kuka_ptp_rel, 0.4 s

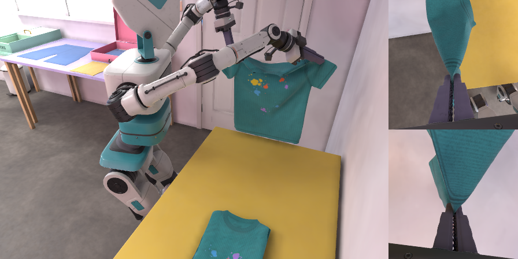R joints 117 -5 -102 43 -95 44 -107, 756 92 439, 84 33 -44, -7 85 52, 3. L joints 142 47 -97 102 -60 99 42, 408 200 412, 29 -9 -95, -29 -96 0, 4. Torso joints 312. Base. Camera 434 -1054 811, -14 83 -54, 99 15 -1

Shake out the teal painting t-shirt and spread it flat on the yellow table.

R: PTP_REL {A1 1.09, A2 9.28, A3 -3.49, A4 15.17, A5 -5.84, A6 -2.54, A7 9.46}
R: GRIP(5.2)
L: PTP_REL {A1 -1.39, A2 -2.26, A3 0.31, A4 5.07, A5 -0.10, A6 -4.22, A7 6.21}
L: GRIP(6.3)
